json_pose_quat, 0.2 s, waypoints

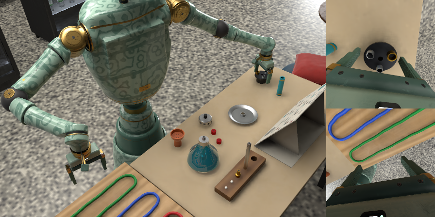R 415 -390 214, 0 0 -100, 0 -100 0, 110. L 172 732 38, -1 0 -100, -98 17 1, 110. Base. Camera 1249 -501 1213, -66 35 -67, 52 85 -6
{"right": {"position": [0.415, -0.390, 0.214], "rotation": [0.000, 1.000, 0.000, 0.000], "gripper": 0.110}, "left": {"position": [0.172, 0.732, 0.038], "rotation": [0.004, 0.643, -0.766, -0.004], "gripper": 0.110}, "base": [0.000, 0.000, 0.000]}

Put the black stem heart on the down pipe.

{"right": {"position": [0.415, -0.390, 0.213]}, "left": {"position": [0.172, 0.732, 0.037], "rotation": [0.003, 0.645, -0.764, -0.003]}}
